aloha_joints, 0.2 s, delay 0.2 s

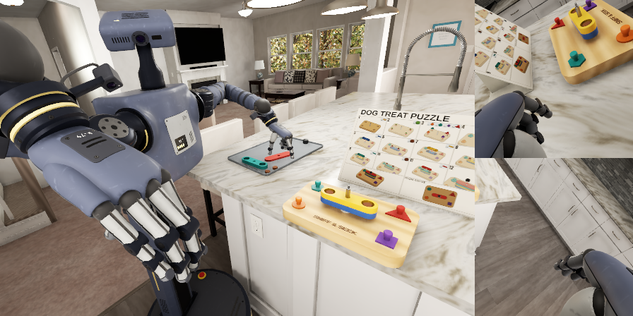R joints 45 124 -29 122 113 -58 14, 366 -439 1233, 0 0 -100, 100 0 0, 96, tips 15 -12 123, 21 106 124, 4 106 125, -13 107 122, -28 104 102. L joints 80 101 -94 137 71 -43 30, 374 318 1014, -3 -13 -99, -97 26 0, 62, tips 15 5 124, 15 -99 125, 7 -43 74, -10 -40 66, -22 -39 59. Torso joints 758. Base. Camera 540 -584 1409, -35 85 -40, 94 34 -9
[1.404, 1.757, -1.643, 2.393, 1.232, -0.748, 0.523, 0.64, 0.015, 0.005, 0.124, 0.015, -0.099, 0.125, 0.007, -0.043, 0.074, -0.010, -0.040, 0.066, -0.022, -0.039, 0.059, 0.786, 2.169, -0.510, 2.136, 1.964, -1.009, 0.251, 1.00, 0.015, -0.012, 0.123, 0.021, 0.106, 0.124, 0.004, 0.106, 0.125, -0.013, 0.107, 0.122, -0.028, 0.104, 0.102, 0.758, 0.000, 0.000, 0.000]

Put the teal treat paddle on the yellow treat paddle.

[1.416, 2.100, -1.774, 2.362, 1.745, -0.684, -0.283, 0.64, 0.015, 0.005, 0.124, 0.015, -0.099, 0.125, 0.007, -0.043, 0.075, -0.010, -0.041, 0.066, -0.021, -0.039, 0.059, 0.785, 2.169, -0.510, 2.137, 1.962, -1.008, 0.252, 1.00, 0.015, -0.012, 0.123, 0.021, 0.106, 0.124, 0.004, 0.106, 0.125, -0.013, 0.107, 0.122, -0.028, 0.104, 0.102, 0.759, 0.000, 0.000, 0.000]
